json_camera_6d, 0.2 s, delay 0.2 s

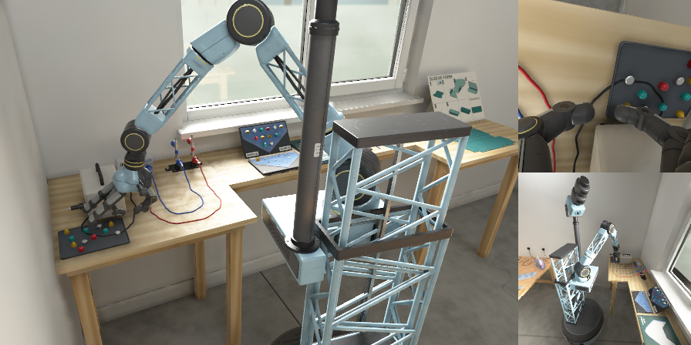R -423 132 1284, -23 86 45, -83 7 -56, 25, tips 0 -25 158, 30 124 157, 0 23 161, -30 124 157. Base. Camera 773, 3 -89 -46
{"arm": {"position": [-0.423, 0.132, 1.284], "rotation": [0.513, 0.500, -0.698, -0.828, 0.075, -0.555], "gripper": 0.025, "thumb": [0.000, -0.025, 0.158], "index": [0.030, 0.124, 0.157], "middle": [0.000, 0.023, 0.161], "ring": [-0.030, 0.124, 0.157]}, "base": [0.000, 0.000, 0.000]}

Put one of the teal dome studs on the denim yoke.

{"arm": {"position": [-0.493, 0.162, 1.260], "rotation": [0.496, 0.418, -0.761, -0.862, 0.130, -0.490], "gripper": 0.025, "thumb": [0.000, -0.025, 0.158], "index": [0.030, 0.125, 0.157], "middle": [0.000, 0.023, 0.160], "ring": [-0.030, 0.125, 0.157]}, "base": [0.000, 0.000, 0.000]}
